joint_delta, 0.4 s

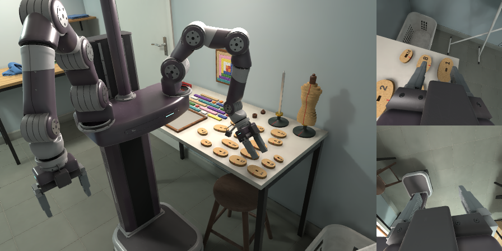R joints 41 14 17 116 0 32 -41, 308 -401 1005, 0 0 -100, 0 -100 0, 94. L joints 36 35 52 103 -34 -51 1, 409 322 837, 69 -3 -73, 6 -99 10, 61. Torso joints 746. Base. Camera 941 -494 1514, -67 56 -49, 66 75 -6

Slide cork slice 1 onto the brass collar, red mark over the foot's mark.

R501500500500501501498500 L406509513477577501445500 B500500500
